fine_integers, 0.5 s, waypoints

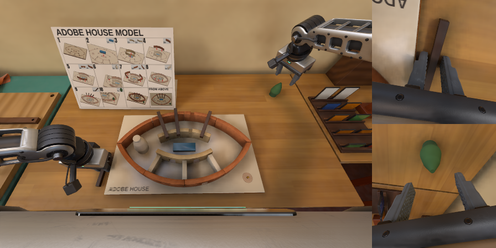R 596 -409 105, 18 -30 -94, 86 51 0, 62. L 248 282 14, 0 0 -100, 3 100 0, 21. Base. Head 0 58. Camera 109 0 517, 53 0 -85, 0 -100 0
59588,-40938,10457,13982,24506,-2462,6243,24812,28235,1358,-527,-31403,-28,2102,0,0,0,6,10115

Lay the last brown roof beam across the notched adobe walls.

59596,-40856,10444,13981,24506,-2460,6243,24805,28214,2958,-527,-31419,-17,0,-45,-1,-1,5,10110
